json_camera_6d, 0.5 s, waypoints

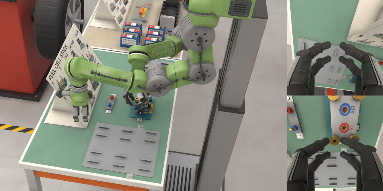R -32 26 1754, -5 74 68, 99 14 -9, 22, tips 18 -19 147, 18 19 147, -18 19 146, -18 -19 146. L -254 84 1623, -4 74 67, -5 -68 74, 17, tips 18 17 147, 18 -16 147, -18 -16 147, -18 16 147. Base. Camera 1296, 5 -74 -67
{"right": {"position": [-0.032, 0.026, 1.754], "rotation": [0.159, -0.662, 0.732, 0.986, 0.141, -0.087], "gripper": 0.022, "thumb": [0.018, -0.019, 0.147], "index": [0.018, 0.019, 0.147], "middle": [-0.018, 0.019, 0.146], "ring": [-0.018, -0.019, 0.146]}, "left": {"position": [-0.254, 0.084, 1.623], "rotation": [-0.998, 0.002, -0.068, -0.051, -0.675, 0.736], "gripper": 0.017, "thumb": [0.018, 0.017, 0.147], "index": [0.018, -0.016, 0.147], "middle": [-0.018, -0.016, 0.147], "ring": [-0.018, 0.016, 0.147]}, "base": [0.000, 0.000, 0.000]}

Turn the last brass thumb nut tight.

{"right": {"position": [-0.023, 0.025, 1.755], "rotation": [-0.352, -0.642, 0.681, 0.935, -0.204, 0.291], "gripper": 0.001, "thumb": [0.018, -0.008, 0.145], "index": [0.018, 0.007, 0.143], "middle": [-0.018, 0.009, 0.143], "ring": [-0.018, -0.007, 0.143]}, "left": {"position": [-0.254, 0.084, 1.623], "rotation": [-0.998, 0.002, -0.068, -0.051, -0.675, 0.736], "gripper": 0.017, "thumb": [0.018, 0.017, 0.147], "index": [0.018, -0.016, 0.147], "middle": [-0.018, -0.016, 0.147], "ring": [-0.018, 0.017, 0.147]}, "base": [0.000, 0.000, 0.000]}
